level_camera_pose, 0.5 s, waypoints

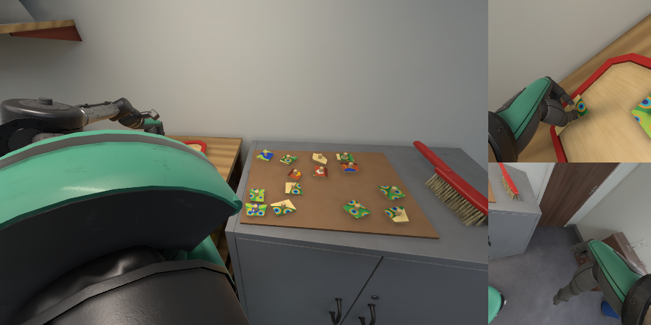R 396 152 -206, 0 100 -1, 87 0 50, 96, tips 15 -12 123, 21 106 124, 4 106 125, -13 107 122, -28 104 102. L -365 419 714, 1 100 3, -19 3 -98, 4, tips 15 -32 125, 16 -58 126, 6 -44 66, -10 -42 59, -22 -41 54. Base. Head 60 35. Camera 1357, -4 60 80, 100 7 0
R599538198500600499587500550096t500500500i500500500m500500500r500500500l500500500 L409605428501600503481503402004t500500500i500500500m500500500r500500500l500500500 B500500500 E500500

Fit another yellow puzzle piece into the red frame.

L416593427500600501478501402016t500508499i499491499m500499504r500501505l501501504
